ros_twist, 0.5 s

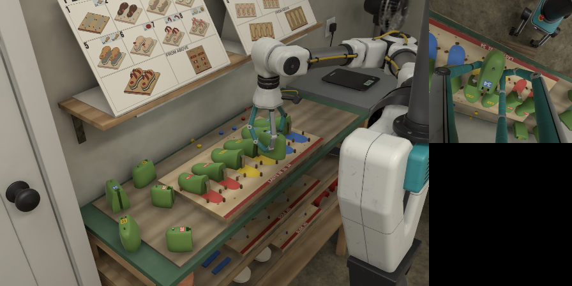R 458 -239 122, 0 1 -100, 9 100 1, 33, tips 0 -53 199, 9 5 197, 0 6 199. Base. Camera -148 606 785, 59 -61 -53, -74 -67 -5

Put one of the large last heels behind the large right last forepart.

twist: {linear: {x: -0.002, y: -0.210, z: 0.021}, angular: {x: 0.02, y: 0.00, z: -0.06}}
gripper: {position: 0.018}
thumb: {thumb_x: 0.000, thumb_y: 0.000, thumb_z: 0.000}
index: {index_x: 0.000, index_y: 0.000, index_z: 0.000}
middle: {middle_x: 0.000, middle_y: 0.000, middle_z: 0.000}
cmd_vel: {linear: {x: 0.000, y: 0.000}, angular: {z: 0.000}}
